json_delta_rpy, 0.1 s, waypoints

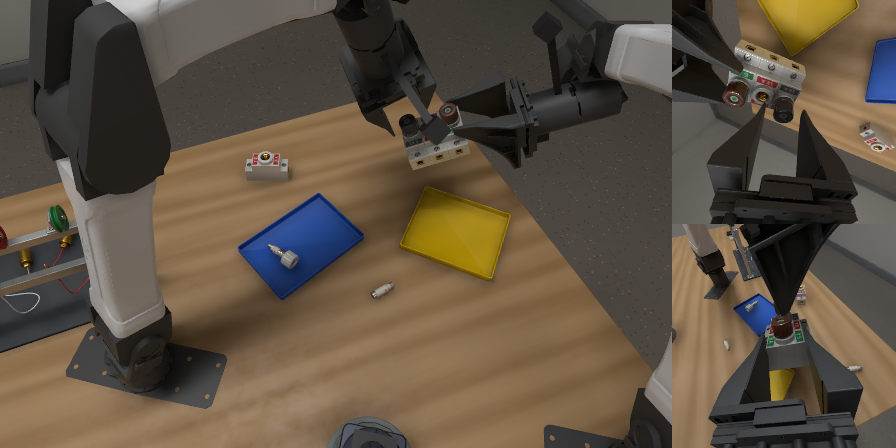R 419 -42 973, -22 91 -36, 96 28 10, 45. L 398 24 968, 36 -24 -90, -40 83 -38, 42. Camera -72 20 1400, 55 12 -83, 21 -98 0

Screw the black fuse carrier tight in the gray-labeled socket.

{"right": {"position": {"x": -0.6, "y": 0.7, "z": -0.5}, "rotation": {"roll": -0.1, "pitch": 0.1, "yaw": 0.0}, "grip": 0.46}, "left": {"position": {"x": 0.3, "y": -0.3, "z": -1.5}, "rotation": {"roll": -2.0, "pitch": 5.5, "yaw": 14.4}}}
